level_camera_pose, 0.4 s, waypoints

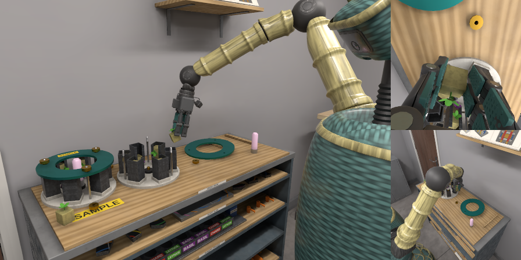R -68 324 1099, -20 97 -12, 30 -5 -95, 35. Base. Camera 1362, 0 28 96, 100 0 0
R483581525480597488530495405035 B500500500

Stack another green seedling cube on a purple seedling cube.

R477573512536593498527487404031
